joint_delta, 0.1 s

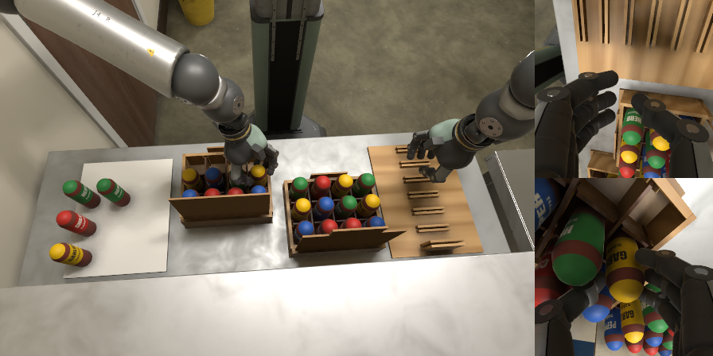R joints 71 45 -100 110 -54 -23 13, 470 -134 109, 17 23 -96, -69 72 5, 37, tips 0 -27 146, 23 20 146, 0 28 147, -23 20 146. L joints 95 36 -118 94 -69 10 -34, 500 230 171, -16 0 -99, 99 -2 -16, 15, tips 0 17 145, 23 -15 146, 0 -15 146, -23 -15 146. Torso joints 924. Base. Camera 767 -141 769, -39 4 -92, 8 100 1

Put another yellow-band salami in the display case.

R500500500501500500500501t500498500i500502500m500500500r500502500 L500500500500500500500501t500500500i500500500m500500500r500500500 B500500500
